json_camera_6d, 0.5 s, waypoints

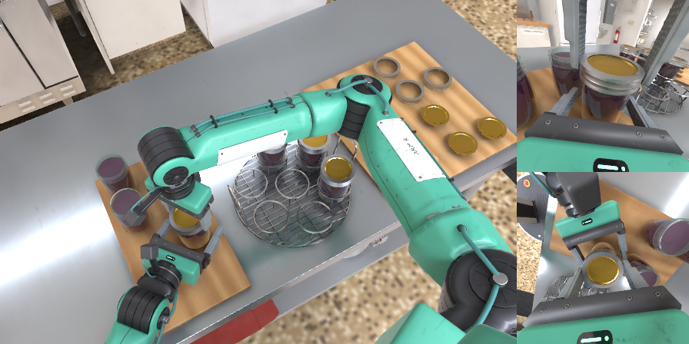R -137 84 836, 2 52 86, -88 -40 26, 73. L -131 111 903, 36 -66 66, 93 30 -20, 92. Base. Camera 882, -2 -52 -86
{"right": {"position": [-0.137, 0.084, 0.836], "rotation": [-0.479, 0.757, -0.445, -0.878, -0.399, 0.265], "gripper": 0.073}, "left": {"position": [-0.131, 0.111, 0.903], "rotation": [0.067, -0.688, -0.722, 0.931, 0.303, -0.203], "gripper": 0.092}, "base": [0.000, 0.000, 0.000]}

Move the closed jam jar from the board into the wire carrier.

{"right": {"position": [-0.102, 0.017, 0.761], "rotation": [-0.495, 0.749, -0.440, -0.868, -0.413, 0.275], "gripper": 0.063}, "left": {"position": [-0.135, 0.119, 0.895], "rotation": [0.067, -0.688, -0.723, 0.931, 0.303, -0.202], "gripper": 0.092}, "base": [0.000, 0.000, -0.001]}
